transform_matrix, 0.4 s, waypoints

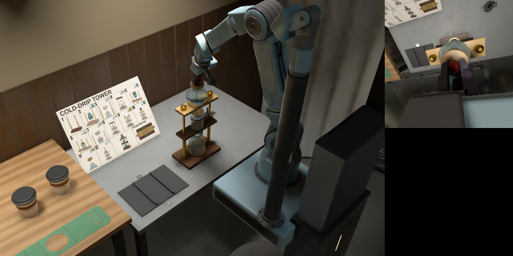R 501 3 408, 33 0 -94, -2 -100 -1, 18. Base. Camera -513 946 1285, 57 -52 -63, -67 -74 0
matrix: 0.944 -0.015 0.331 0.501 -0.017 -1.000 0.003 0.003 0.331 -0.008 -0.944 0.408; gripper: 0.018
base: 0.000 0.000 0.000

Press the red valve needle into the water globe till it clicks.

matrix: 0.944 -0.014 0.331 0.500 -0.016 -1.000 0.002 0.003 0.331 -0.008 -0.944 0.405; gripper: 0.000
